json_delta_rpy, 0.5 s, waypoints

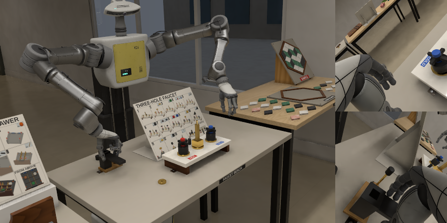R 460 -403 85, -1 0 -100, -4 100 0, 50, tips 13 17 134, 25 83 136, 6 84 136, -11 43 72. L 640 213 172, 0 0 -100, -97 26 0, 46, tips 14 -20 134, 26 -82 136, 7 -82 135, -11 -44 71. Base. Camera 1692 -1122 717, -72 63 -30, 67 74 -6

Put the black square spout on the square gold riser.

{"right": {"position": {"x": -0.2, "y": 0.3, "z": 0.2}, "grip": 0.33, "thumb": {"thumb_x": 1.6, "thumb_y": 7.5, "thumb_z": 0.0}, "index": {"index_x": 0.0, "index_y": -8.9, "index_z": 0.0}, "middle": {"middle_x": 0.0, "middle_y": -8.8, "middle_z": 0.0}, "ring": {"ring_x": 0.0, "ring_y": 0.0, "ring_z": 0.1}}, "left": {"position": {"x": 0.1, "y": 0.1, "z": 0.0}, "rotation": {"roll": 0.0, "pitch": 0.0, "yaw": 0.1}, "grip": 0.45, "thumb": {"thumb_x": 0.4, "thumb_y": 0.5, "thumb_z": 0.0}, "index": {"index_x": -0.1, "index_y": 0.4, "index_z": 0.0}, "middle": {"middle_x": 0.0, "middle_y": 0.1, "middle_z": 0.0}, "ring": {"ring_x": 0.0, "ring_y": 0.0, "ring_z": 0.1}}}
